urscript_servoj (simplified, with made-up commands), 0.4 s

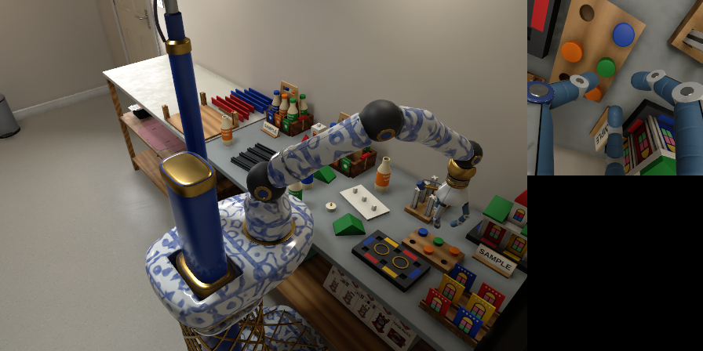R joints 50 48 25 81 -22 56 -18, 512 -304 109, 0 1 -100, 100 -3 0, 40, tips 0 -28 146, 24 14 146, -25 14 146. Torso joints 594. Base. Camera -424 -647 947, 47 64 -60, 79 -61 -4
servoj([0.8689, 0.8368, 0.4369, 1.4221, -0.3844, 0.9733, -0.3117])
rq_move(183)
set_thumb([0.000, -0.028, 0.146])
set_index([0.024, 0.014, 0.146])
set_middle([-0.025, 0.014, 0.146])
set_torso([0.594])
set_base([0.000, 0.000, 0.0000])

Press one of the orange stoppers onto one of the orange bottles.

servoj([0.9311, 0.9573, 0.4177, 1.2751, -0.3995, 0.9912, -0.4567])
rq_move(182)
set_base([0.000, 0.000, 0.0001])
